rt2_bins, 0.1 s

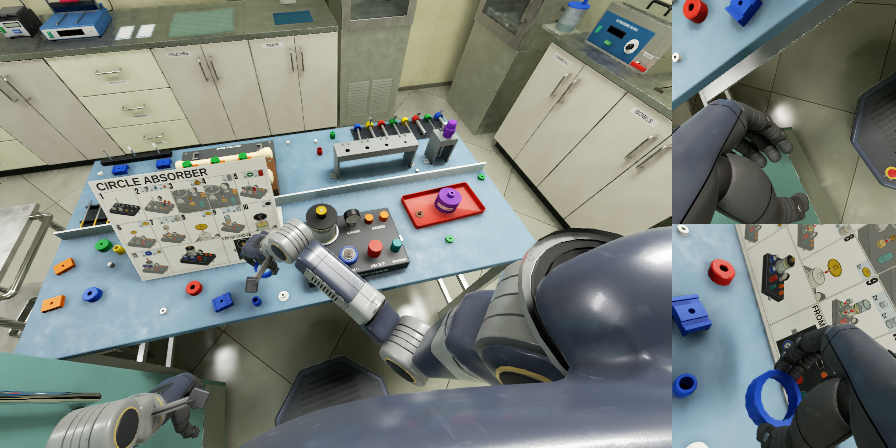R 439 70 93, 0 0 -100, 74 68 0, 48, tips 15 14 124, 24 77 125, 6 78 125, -10 41 58, -21 40 52. L 157 253 93, -47 0 -88, -88 0 47, 40, tips 15 -19 124, 21 -74 125, 4 -74 126, -12 -75 122, -27 -77 109. Base. Head -18 56. Camera 99 -21 738, 53 -17 -83, -31 -95 0

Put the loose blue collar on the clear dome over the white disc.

0 126 113 135 128 128 142 165 128 128 128 128 128 128 128 128 128 128 128 128 128 128 128 128 128 128 128 128 128 148 128 128 128 128 128 128 128 128 128 128 128 128 128 128 128 128 128 128 128 128
